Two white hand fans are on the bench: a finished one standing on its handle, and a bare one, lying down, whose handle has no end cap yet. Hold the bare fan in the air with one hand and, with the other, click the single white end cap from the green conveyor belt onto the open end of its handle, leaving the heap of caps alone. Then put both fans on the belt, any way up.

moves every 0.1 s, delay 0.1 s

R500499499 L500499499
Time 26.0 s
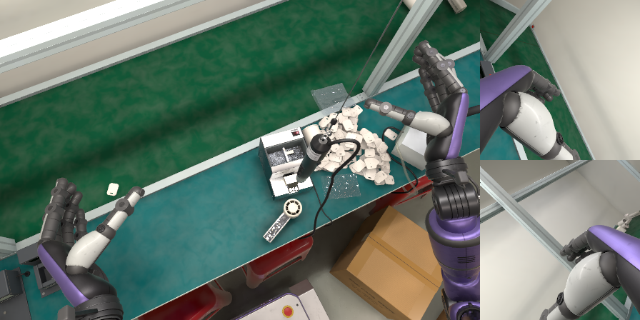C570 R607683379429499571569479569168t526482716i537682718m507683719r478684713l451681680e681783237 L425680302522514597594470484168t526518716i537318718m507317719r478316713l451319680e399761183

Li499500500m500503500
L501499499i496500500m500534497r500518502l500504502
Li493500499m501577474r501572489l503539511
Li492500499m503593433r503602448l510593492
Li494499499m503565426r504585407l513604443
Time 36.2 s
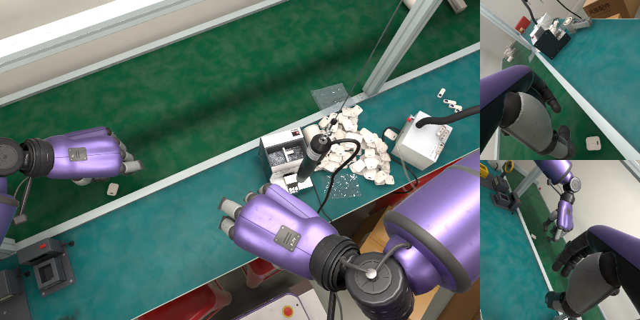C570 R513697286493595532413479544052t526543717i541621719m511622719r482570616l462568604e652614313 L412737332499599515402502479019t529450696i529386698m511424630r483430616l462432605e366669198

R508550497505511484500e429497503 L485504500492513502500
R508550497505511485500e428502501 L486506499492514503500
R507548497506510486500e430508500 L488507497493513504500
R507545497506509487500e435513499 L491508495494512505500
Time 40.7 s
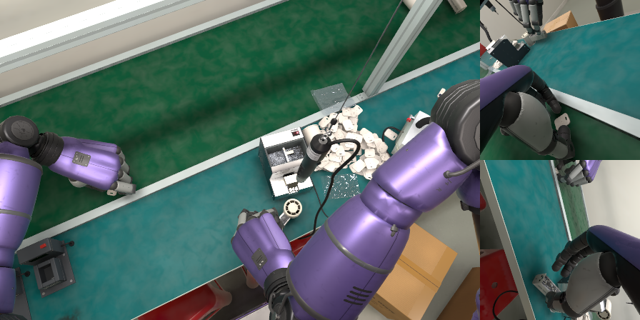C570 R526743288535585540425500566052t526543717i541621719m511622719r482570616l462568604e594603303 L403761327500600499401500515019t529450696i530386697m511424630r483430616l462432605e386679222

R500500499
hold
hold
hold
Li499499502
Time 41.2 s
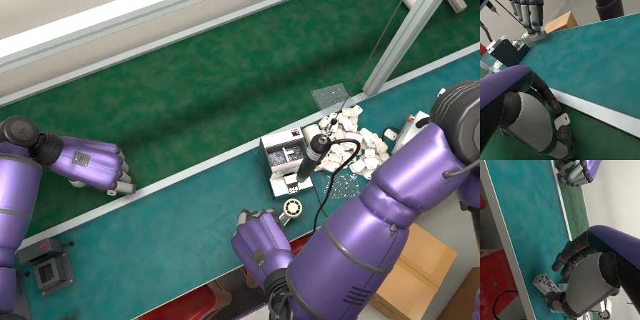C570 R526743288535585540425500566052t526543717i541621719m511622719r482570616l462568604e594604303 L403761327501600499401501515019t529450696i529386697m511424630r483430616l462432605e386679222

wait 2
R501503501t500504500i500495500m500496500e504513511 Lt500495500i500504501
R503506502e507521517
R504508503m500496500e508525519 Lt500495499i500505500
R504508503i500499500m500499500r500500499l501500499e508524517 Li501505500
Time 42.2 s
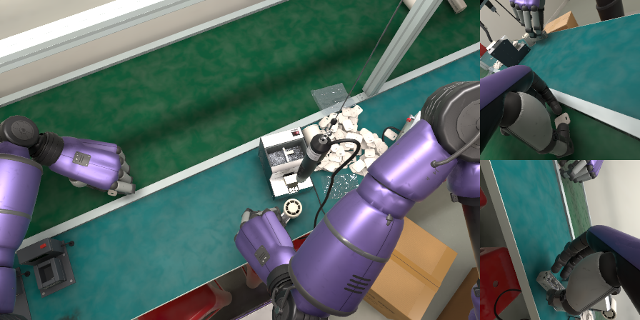C570 R528748290535585540425500566042t526548717i541615719m511617719r483571614l463569603e596613309 L403761327501600499401501515012t529445696i530390698m511424630r483430616l462432605e386679222

R503508503e510525516
R504507503e510523514 Li500505500
R503506502e508517511 Li500505500
R502504501 Li500505500
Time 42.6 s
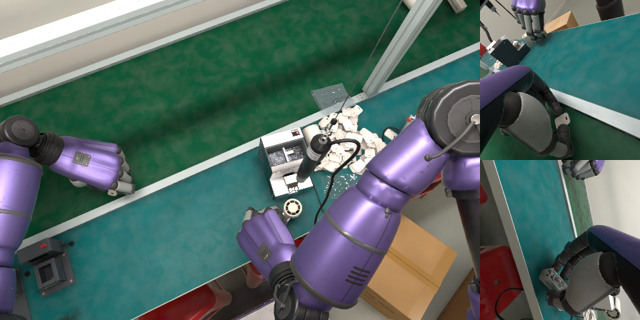C570 R530752292535585539425500566042t526548717i541616719m511616719r483570615l462568604e598620314 L403761327500600499401501515013t529447695i530393698m511424630r483430616l462432605e386679222

R501503500 Li501505500m499500500
Li501505500
Li501505500
Li501505500m499500501
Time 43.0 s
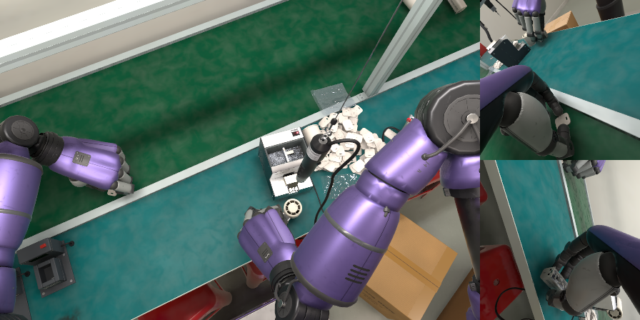C570 R530753293535585540425500566042t526548717i541616719m511616719r483570615l462568604e598622315 L403761327501600499401501515011t529447695i531396698m510424629r483430616l462432605e386679222

Li501505500
Li501505500
Li501505500
Lt500495499i500501499m500499500r500500499l501500499
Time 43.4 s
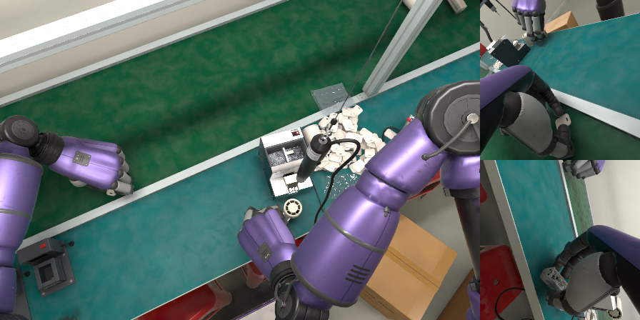C570 R530753293535585540425500566042t526548717i541616719m511616719r483570615l462568604e598622315 L403761327500600499401501515010t529448696i532399698m510424630r483430616l462432605e386679222

Re500492496 Lt501493499i500503498m500500495r500500495l501499495
Re495479488 Lm501501494
Re493474484 Lm501500494r500500495l501499496
Re493474483 Li500504499m501500494r500500495l501499496
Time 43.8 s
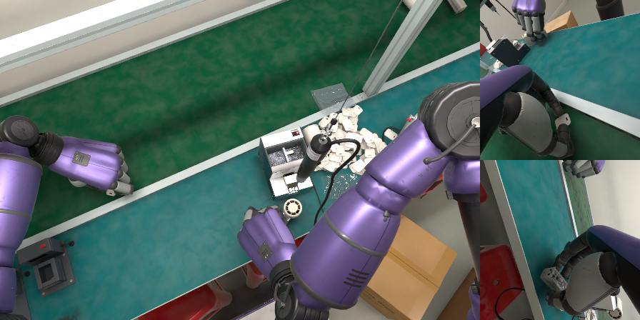C570 R530753293535585540425500566042t526548717i541616719m511616719r483570615l462568604e596617312 L403761327500600499401500515009t529446696i532398698m510425625r483430611l463431600e386679222

Re493475482 Lm501500494r500499495l501499496
Re492476481 Lm500500495r500499495l500499496
Re491477480 Li500504499m500500495r499499495l500499496
Re491479480
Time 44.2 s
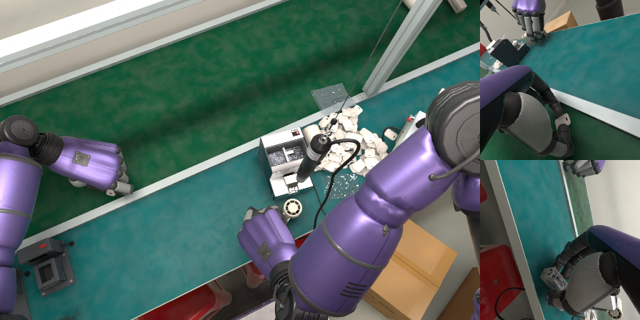C570 R530753293535585540425500566042t526548717i541616719m511616719r483570615l462568604e591604302 L403761327500600499401500515009t529446696i532398698m511424618r483429605l463429595e386679222

Re491480479 Lm500499496r499498497l500499497
Re490480478
Re489482478
Re493489486 Lm500499499r500498499
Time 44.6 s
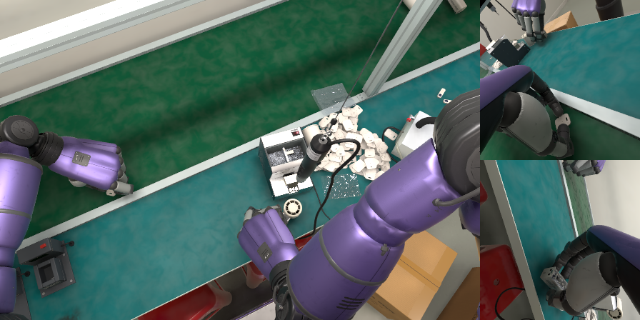C570 R530753293535585540425500566042t526548717i541616719m511616719r483570615l462568604e585593290 L403761327500600499401500515010t529447696i531398698m511423613r482427601l462428592e387679222

hold
hold
hold
hold
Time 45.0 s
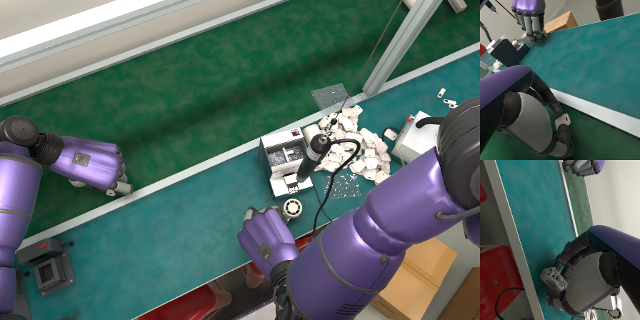C570 R530753293535585540425500566042t526548717i541616719m511616719r483570615l462568604e583589285 L403761327500600499401500515010t529447696i531398698m511422612r483426601l462428591e386679222

Rt500503500i500496500m500496500e504509512 L500499498
Re507513517 L500495498
Rt500503500i500496500m500496500e508515520 L501492498
Rt500503500i500496500m500496500e508516520 L501489498
Ri500496500m500496500e507516519 L501484498
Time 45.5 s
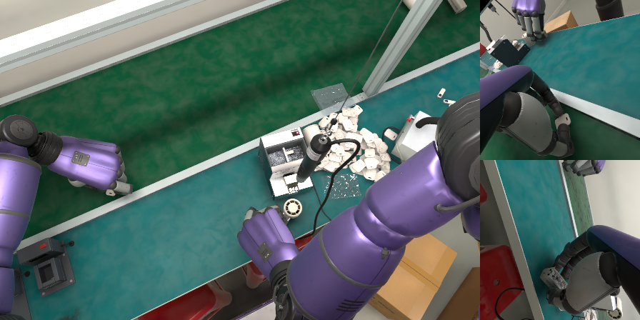C570 R530753293535585540425500566035t527551717i541612719m511612719r483570615l462568604e585591288 L402760327500600499401500515010t529446696i531397699m511422612r483426601l462428591e386678222

Rt500503500i500495500m500496500e507517519 L502481498500499500500
Rt500503500i500495500m500496500e508517519 L508475496498495498500
Rt500503500i500495500m500496500e508518519 L515469492496491496500e505493505
Rt499500500i500499500m501500500e508518519 L520467489495487495500
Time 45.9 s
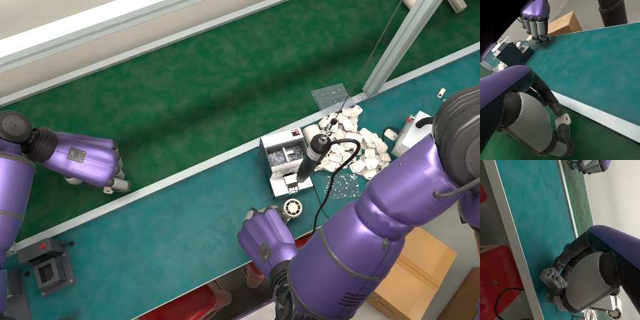C570 R530753293535585540425500566027t527554717i542607719m511607719r483570615l462568604e588596294 L404752326501600498401501512010t529446696i531397699m511422612r483426601l462428591e384675220

R501498498t500503499i500499499m500499499r500500497l501501498e509517518 L523468487494485494500
R499492496t500505499r500500495l501501495e513517519 L525471486493484493500
R495483494t501506499i499497499m500497499r500500495l502501495e518517520 L525472487493484492500
R491475491499502501500r500500495l501501496e522521523 L525471486494484492500
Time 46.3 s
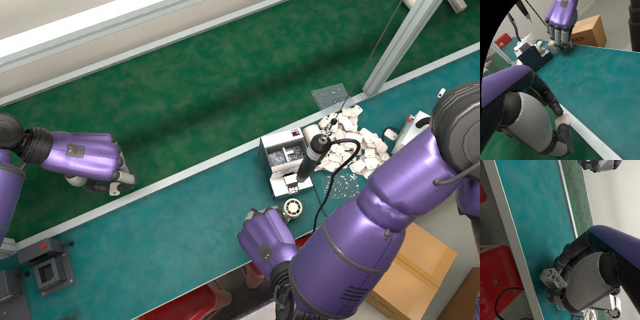C570 R530751292534585540425500566027t526554717i542606719m511607719r483570613l463569602e591601300 L414739321507599490401506490010t529446696i531397699m511422612r483426601l462428591e376670212

R488471489498504503500m500497499r500501495l501501496e523524525 L525471485494484492500
R484472489495507506500r500501495l501501496e519518518 L525471486494484491500
R480474489493511509500r500501495l500501496 L525471486494484491500t499495498
R478476487492512510500r499501495l500501496 L524473486494484491500
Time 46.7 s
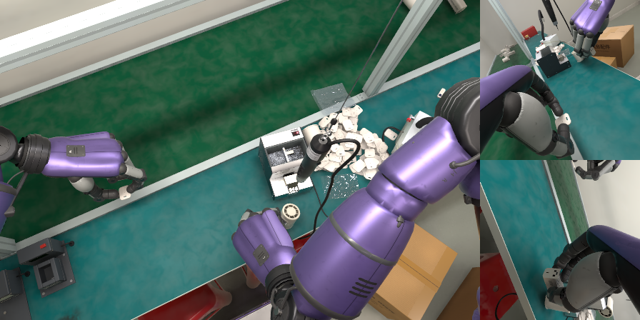C570 R525740288532588535429498570026t527554718i541606719m511606719r483571606l463570596e599607307 L425727315518597484407512466010t529446696i531397699m511422612r483426601l462428591e368667202

R477477487493512511500 L525475485494484491500
R478477488493512511500t500505499r499502497l500501498 L525476485493484491500
R479477489493512511500 L525477485494484492500
R480478491493512512500e509505505 L525478485494485492500e491499483
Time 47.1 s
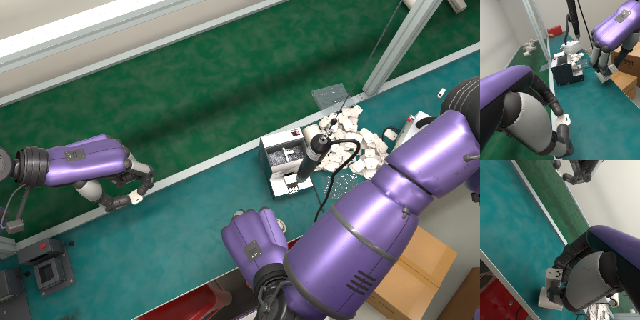C570 R514731282522596519444496583024t526555717i541606719m511605718r482572601l462571592e602607308 L437716309532593480419515443010t528446696i531397699m511422612r483426601l462428591e362665191

R481479493494512513500 L525480485494485492500
R483479496494512513500t501504499i500496499m500499500r500502499 L525482485494484492500
R484479498495512512500 L525483484494484493500
R486480501495512512500 L525485484494484493500
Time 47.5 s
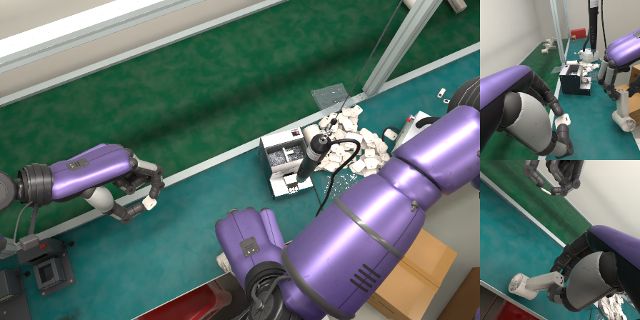C570 R505722278505600507461496592023t526556717i541606719m511604718r482573601l462572591e605606308 L449707303545587480437515424010t528446696i531397699m511422612r483426601l462428591e357661180

R487481503496513513500 L525486484494484493500e494494483
R488481506497513513500 L525489484494484493500e495490483
R489482509498512513500 L525489484494484493500
R489482510498512513500 L525489483494485494500
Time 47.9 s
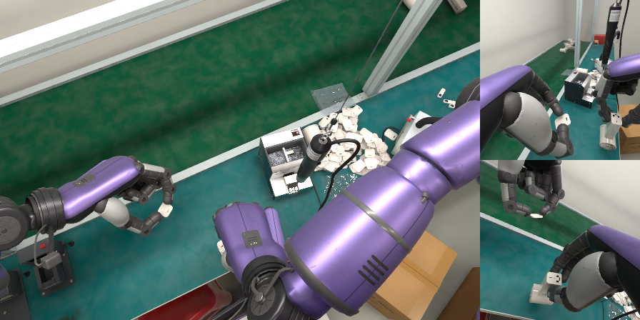C570 R498714280487599501481497598022t526556717i542606719m511603718r482574600l462572591e609607309 L460702297557581484459511410010t528446696i531397699m511422612r483426601l462428591e353655168

R491484510498513512500e507506505 L526490483494485494500
R491484510499512511500 L524490485494486495500
R492485508499510510500 L521491486495488496500
R495489506500508508500 L516493490497491497500
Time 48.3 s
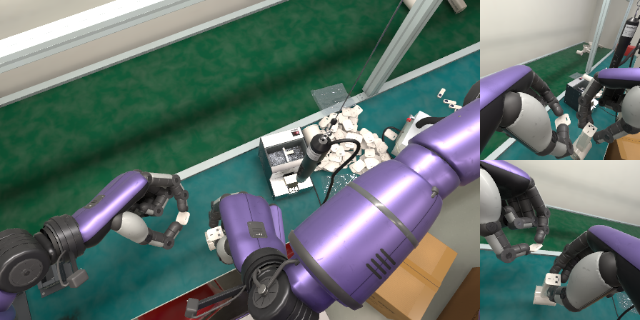C570 R492707285469595501500499600022t526556717i542606719m511603718r482574600l462572591e612607310 L471697291567574491482505402010t528446696i531397699m511422612r483426601l462428591e352647160

R497494503500505505500 L511496493498495498500e503490503
R498497500500502503500 L505497495e503496508
L501498498499500501500e502503511
hold
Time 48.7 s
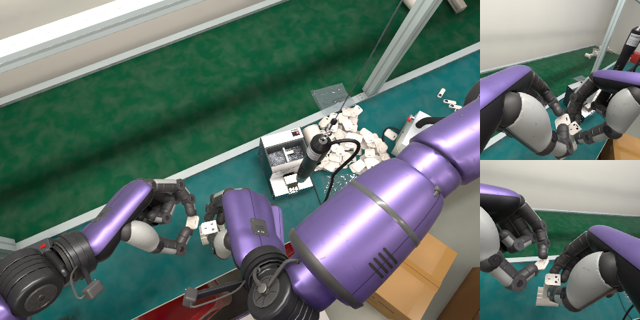C570 R490704287461592503508500600022t526556717i542606719m511603718r482574600l462572591e613607310 L476695289570571496492502400010t528446696i531397699m511422612r483426601l462428591e353639156

Rt502504499
L501499499500501500500
R500498498e500496497
Re501486491 L501499499
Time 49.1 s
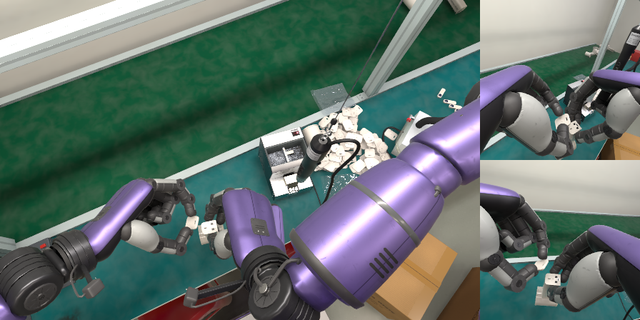C570 R490704287461592503508500600022t526556717i542606719m511603718r482574600l462572591e613607310 L476695289570572495491501400010t528446696i531397699m511422612r483426601l462428591e353640157

Re502484489
Re502483488
Re501483487
Re500486488
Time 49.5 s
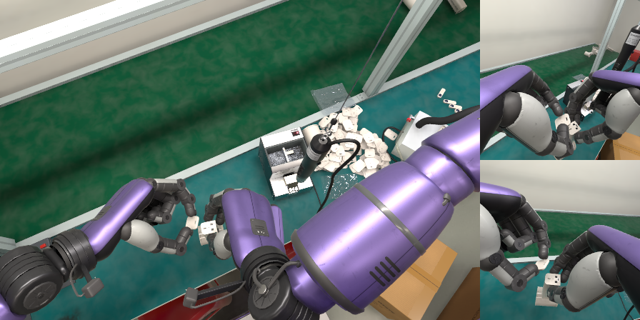C570 R490704287461592503508500600022t527556717i542606719m511603718r482574600l462572591e613598304 L476695289570572494491501400010t528446696i531397699m511422612r483426601l462428591e353640157

hold
hold
hold
hold
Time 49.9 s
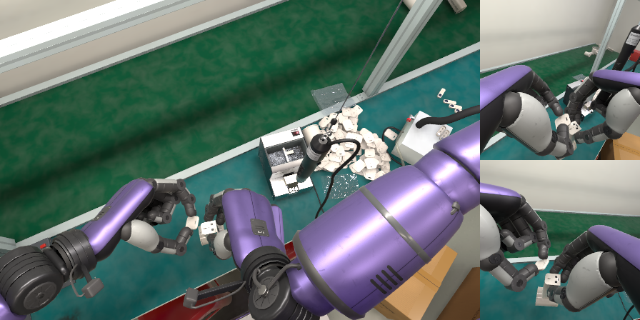C570 R490704287461592503508500600022t527556717i542606719m511603718r482574600l462572591e614592299 L476695289570571494491501400010t528446696i531397699m511422612r483426601l462428591e353640157

hold
L492497498500498502500
R500500499 L483494497500496504500
R499505494500497500500 L473489496500494506500
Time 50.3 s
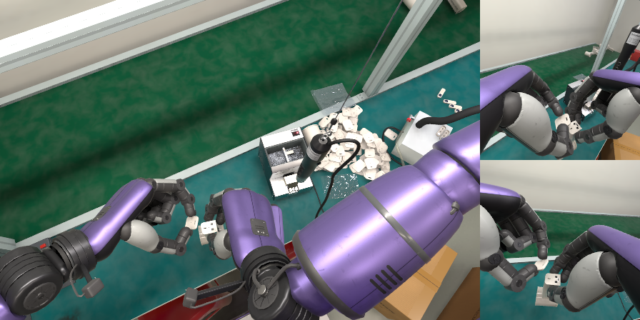C570 R490704287461592503508500600022t527556717i542606719m511603718r482574600l462572591e614592299 L475695289569572495492501400010t528446696i531397699m511422612r483426601l462428591e353639156

R497511488499494499500 L468488495499493507500e502488489
R496516486499492499500 L466488495498493508500e502488489
R495518484499491499500 L468488495498494508500e502491493
R495517485499492499500 L475491496498496507500e503492500
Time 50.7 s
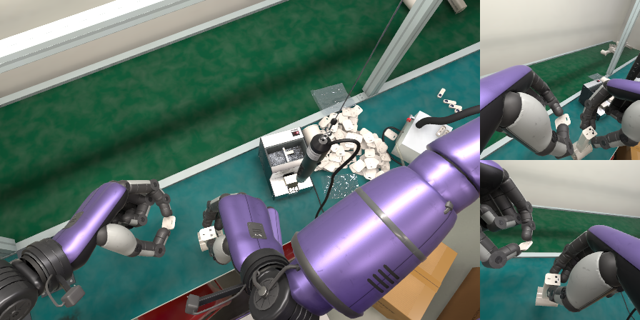C570 R488709283462593499500501600022t527556717i542606719m511603718r482574600l462572591e612595301 L461691288563577502503500400010t528446696i531397699m511422612r483426601l462428591e353634146

R496516486498493500500 L484494498499498506500
R497515488498494500500e497517512 L493497499
R498515490499494500500e497516511 L499499499
R498512492499496500500e498515511 Lt501496499
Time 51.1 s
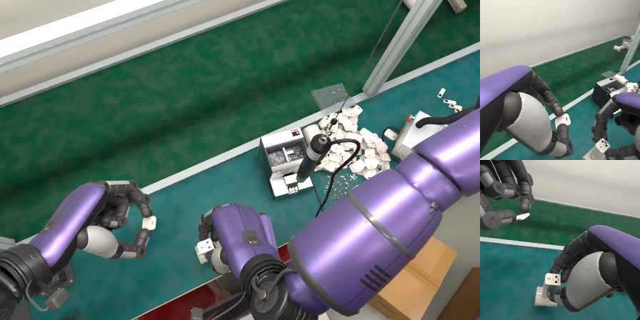C570 R487717277464593494490503599022t527556717i542606719m511603718r482574600l462572591e609599304 L453689287558581504508499400010t528446696i531397699m511422612r483426601l462428591e353632141

R499511494499498500500e497515510
R500511496499498500500e498515510
R500511497e497514509
R500508498
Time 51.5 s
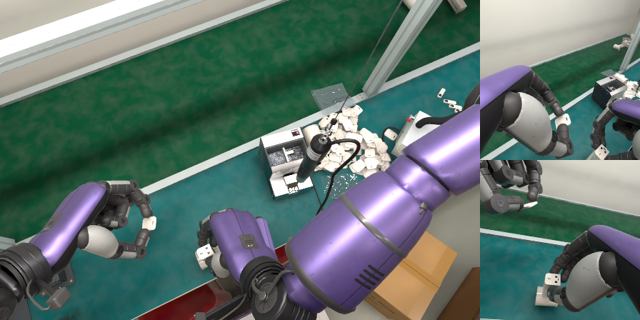C570 R486723275465593491484504599022t527556717i542606719m511603718r482574600l462572591e607602306 L453689287557582503507498400010t528446696i531397699m511422612r483426601l462428591e353632142

R500507497
hold
R501502498500500500500
hold
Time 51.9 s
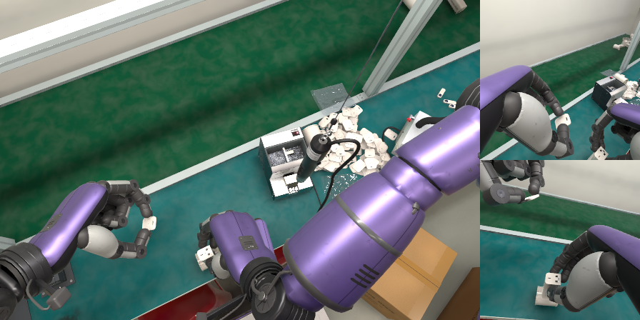C570 R485726274465593491484504599022t527557717i542606719m511603718r482574600l462572591e606604307 L453689287557582503507499400010t528446696i531397699m511422612r483426601l462428591e353632142

hold
R500501499t502503499
Rt501501500i500499500
R500500499t500499500i500501500m500501500
Rt500498500i500502500m500503500
Rt500497500i500504500m500504500
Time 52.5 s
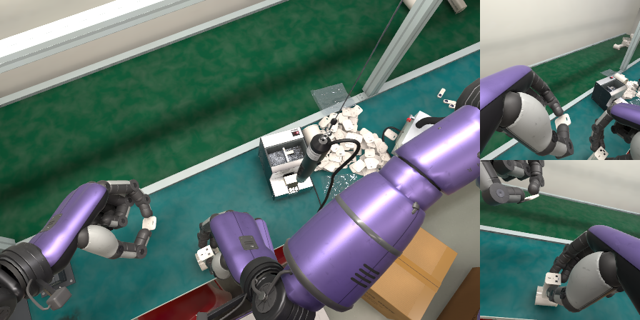C570 R486726275465593491484504599023t527556717i542606720m511604718r482574600l462572591e606604307 L453689287557582503507498400010t528446696i531397699m511422612r483426601l462428591e353632142

Rt500496500i500504500m500505500
Rt500493501i500509500m500510501r500500505l501498506
Rm500509501r500500507l500499506
Rr500499507l500499504
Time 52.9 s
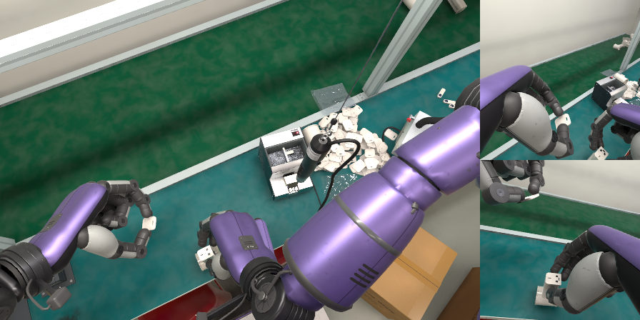C570 R485726275465593491484504599034t527551717i542612719m511610718r483574601l462571592e606604307 L453689287557582503507498400010t528446696i531397699m511422612r483426601l462428591e353632142

Rt499498500m500502500r500495507l500500503
Rr500496507l501500503
Rr500498506l501500503
Ri499500500l501500503
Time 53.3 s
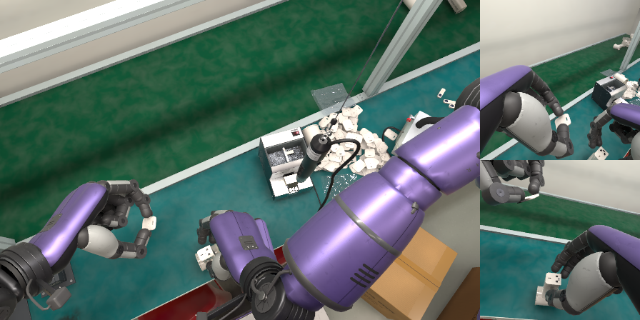C570 R485726275465593491484504599044t526547718i542617719m511617719r483570612l462570599e606604307 L453689287557582503507499400010t528446696i531397699m511422612r483426601l462428591e353632142

Rr500501502l500500503
R501499499500499501500l500499502
R501499500499496504500r500500501l501499502
R501501501499493508500
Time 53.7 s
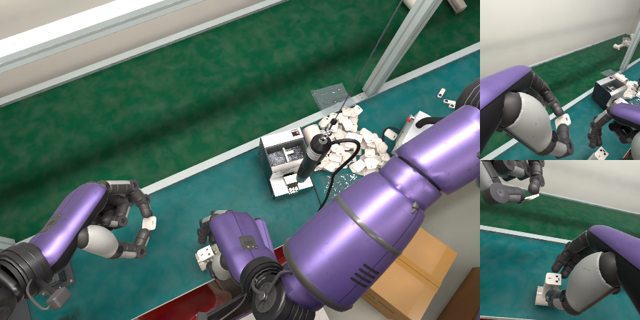C570 R485726275465593490483504599044t526547718i541617719m511617719r483571615l462570602e606604307 L453689287557582503507499400010t528446696i531397699m511422612r483426601l462428591e353632142

R502502502498491512500l501499501
R503503502497490514500l500499501e546539527
R503503502497490514500
R503503502497490515500
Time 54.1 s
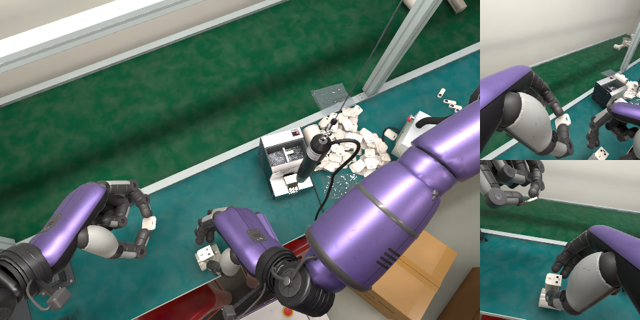C570 R485726275453587483470502595044t526547718i541617719m511617719r483570616l463569604e620613315 L453689287557582503508499400010t528446696i531397699m511422612r483426601l462428591e353632142

R502504502496490515500 L501499499499500500500
R503506503496491515500e550561519
R503506502496493515500e546560515
R502505501495495515500
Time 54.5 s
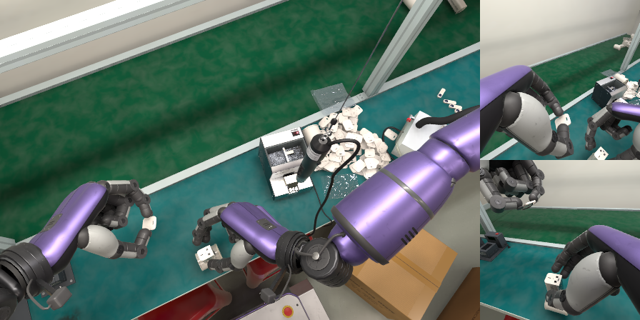C570 R484728276441575471455499589044t526547718i541617719m511617719r483570616l462568604e640633324 L453689287557582503508498400010t528446696i531397699m511422612r483426601l462428591e353631142

R502506501495496513500
R503508501494497512500
R502507499494499511500
R502507499494501510500e522558500
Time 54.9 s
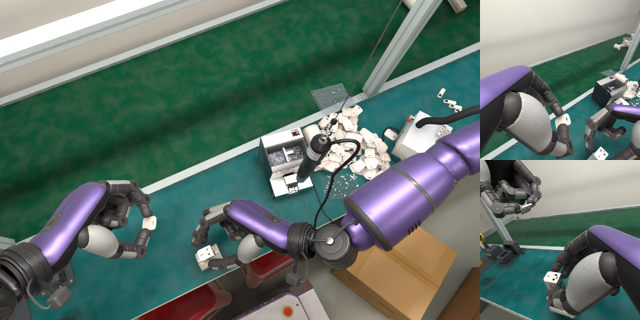C570 R484729276431561462448495585044t526547718i541617719m511617719r483570616l462568604e655655327 L453689287557582503508498400010t528446696i531397699m511422612r483426601l462428591e353631142

R502506498495502508500e517555498
R502507498495503507500e514551497
R502506497495504506500e509545496
R502506497495504505500e508542495
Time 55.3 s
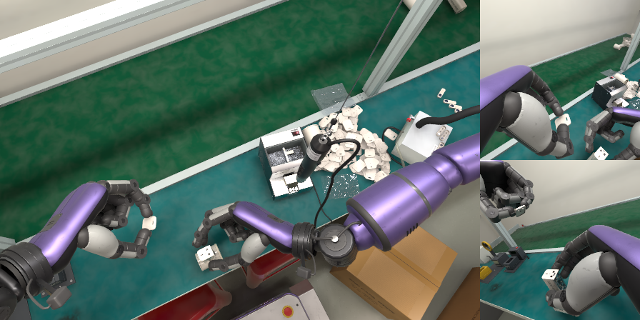C570 R484732275424551459450496586044t526547718i541617719m511617719r483570616l462568604e663675326 L453689287557582503508498400010t528446696i531397699m511422612r483426601l462428591e353631142

R501504497495504504500e506534496
R500504498496504503500e502530496
Re501519497
R500500498
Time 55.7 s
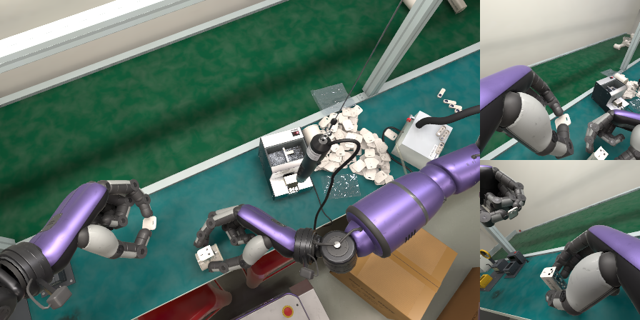C570 R484734275420545460455499589044t526547718i541617719m511617719r483570616l462568604e665688325 L453689287557582503508498400010t528446696i531397699m511422612r483426601l462428591e353631142

R500499498499500500500
hold
hold
Rt500505500i500496500m500496500e502506499 L503499499500500501500
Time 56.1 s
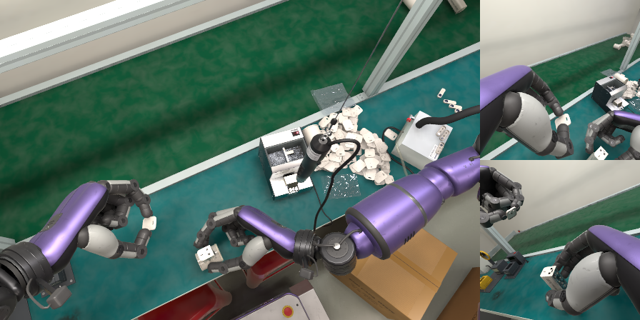C570 R484734274419544460456500590044t526547718i541617719m511617719r483570616l462568604e665690325 L453689287557582503507498400010t528446696i531397699m511422612r483426601l462428591e353631142

Rt500506500i500495500 L505500500500499503500
Ri500495500m500495500e503511498 L508501500500498505500
Rt500505500i500495500m500495500 L510501500500498506500
Rt500504500i500495500m500495500 L512501500500498507500
